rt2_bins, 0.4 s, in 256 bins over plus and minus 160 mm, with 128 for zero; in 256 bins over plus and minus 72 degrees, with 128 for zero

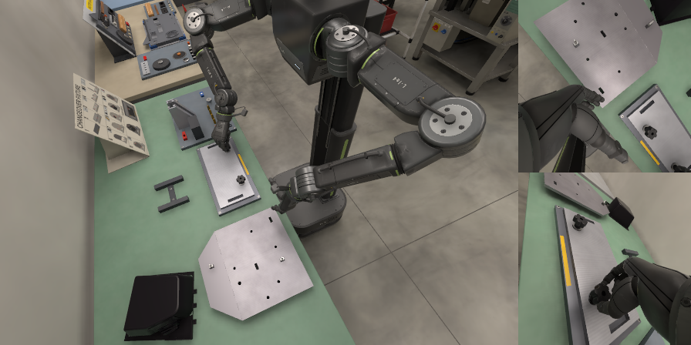R 417 -12 937, 0 0 -100, 73 69 0, 11, tips 4 23 103, 15 56 105, 6 37 58, -8 34 52, -18 33 47. L 350 333 1021, 23 -84 -48, -17 -52 84, 81, tips 13 11 103, 17 -89 104, 3 -90 105, -11 -90 102, -24 -88 86. Base. Camera 469 699 1701, -13 -56 -82, -92 38 -11

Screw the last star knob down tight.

0 128 128 128 128 128 103 255 128 135 121 130 121 120 128 128 125 128 128 126 128 129 126 128 128 128 128 128 128 0 128 128 128 128 128 128 128 128 128 128 128 128 128 128 128 128 128 128
